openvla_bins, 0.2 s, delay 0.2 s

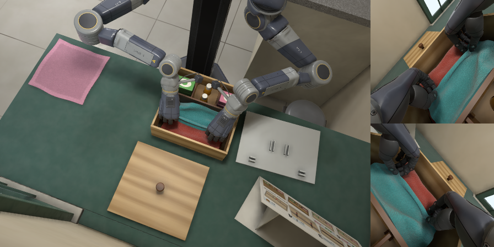R -46 -25 1169, -5 32 95, 0 95 -32, 0, tips 16 38 125, 24 53 127, 4 51 127, -13 47 122, -27 49 110. L 110 30 1158, -5 31 95, 64 -72 27, 0, tips 17 -44 121, 21 -60 125, 4 -57 124, -12 -54 122, -27 -56 110. Base. Camera 1130, 7 -36 -93

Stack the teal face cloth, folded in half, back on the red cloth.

129 126 123 126 128 128 0 128 128 128 128 128 128 128 128 128 128 128 128 128 128 128 129 125 122 127 128 128 0 128 128 128 128 128 128 128 128 128 128 128 128 128 128 128 128 128 128
